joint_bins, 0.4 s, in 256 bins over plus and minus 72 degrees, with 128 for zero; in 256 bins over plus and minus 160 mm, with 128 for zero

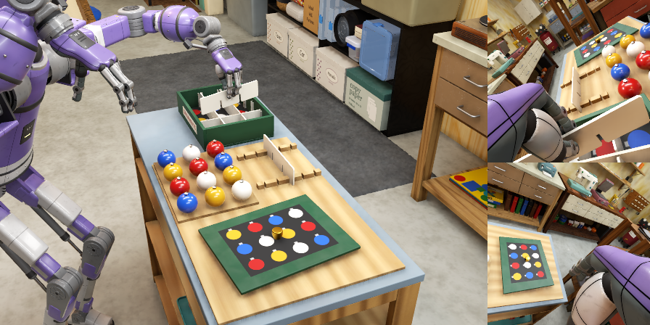R joints 137 54 -50 99 -100 113 -141, 489 -271 408, 0 0 -100, 100 0 0, 96, tips 15 -12 123, 21 106 124, 4 106 125, -13 107 122. L joints 114 84 -79 99 106 -52 -25, 526 366 142, 11 -7 -99, -81 57 -13, 0, tips 15 -39 124, 24 -52 126, 6 -54 125, -10 -42 56. Torso joints 346. Base. Camera 1016 -1058 825, -26 81 -53, 96 29 -2

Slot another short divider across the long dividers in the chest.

128 128 128 128 128 128 128 255 128 128 128 128 128 128 128 128 128 128 128 128 124 132 131 112 153 109 83 0 128 128 128 128 128 128 128 128 128 128 128 128 128 128 128 128
